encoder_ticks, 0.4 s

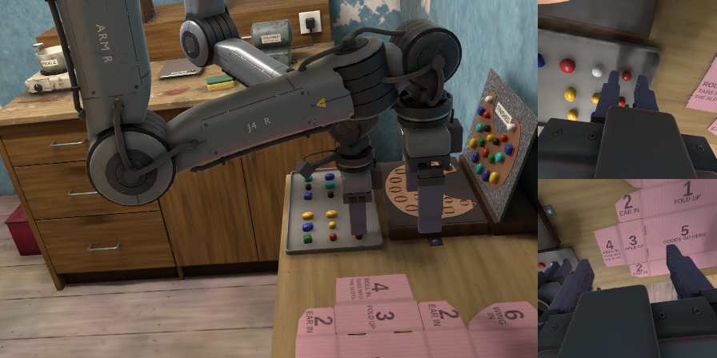R joints -10 4 -15 115 5 -104 10, 358 -173 201, 0 0 -100, 0 -100 0, 94. L joints -8 5 -42 87 8 -78 34, 277 26 37, 0 0 -100, 0 -100 0, 22. Torso joints 727. Base. Camera 247 -813 609, -13 87 -48, 99 7 -13
1936,2093,1880,3354,2106,861,2165,94,1956,2103,1569,3043,2141,1160,2438,22,727,0,0,2048

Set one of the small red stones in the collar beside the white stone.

1936,2093,1879,3354,2106,861,2165,94,1960,2094,1575,3004,2137,1189,2436,22,727,0,0,2048
